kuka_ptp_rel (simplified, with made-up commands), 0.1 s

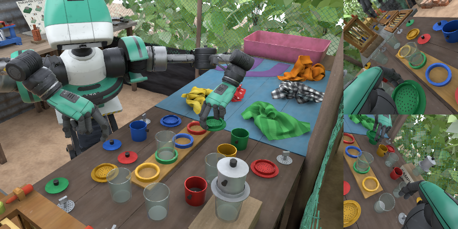R joints -38 134 78 96 121 -63 -11, 562 -83 224, 0 0 -100, 51 86 0, 81, tips 15 -1 125, 24 95 126, 6 96 126, -10 40 66, -21 39 59. L joints 95 75 -58 92 118 -87 -56, 526 340 131, 1 1 -100, -26 97 1, 69, tips 15 -4 124, 24 -87 126, 6 -89 125, -10 -42 56, -22 -42 51. Torso joints 102. Base. Camera 1230 -140 649, -78 36 -51, 42 91 -1

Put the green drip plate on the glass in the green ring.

R: PTP_REL {A1 -0.08, A2 -0.01, A3 -0.04, A4 0.03, A5 -0.03, A6 0.07, A7 -0.01}
R: GRIP(81.7)
L: PTP_REL {A1 0.06, A2 -2.61, A3 0.35, A4 0.84, A5 0.50, A6 -1.25, A7 -0.18}
L: GRIP(54.2)
